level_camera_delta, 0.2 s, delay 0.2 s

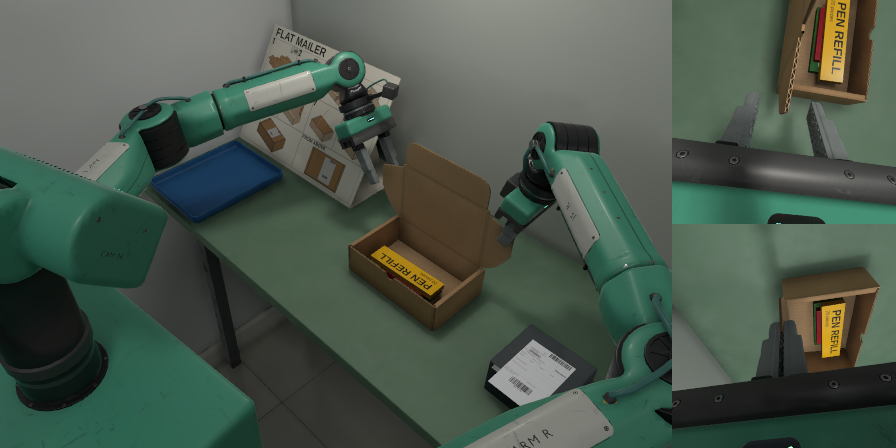R 271 663 736, -18 96 19, -72 0 -69, 2. L 77 676 950, 36 82 -44, -75 -2 -66, 48. Base. Camera 826, -2 65 76, 100 3 0

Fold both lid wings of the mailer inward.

R500500500500500500498 L501502498500500500500 B500500500
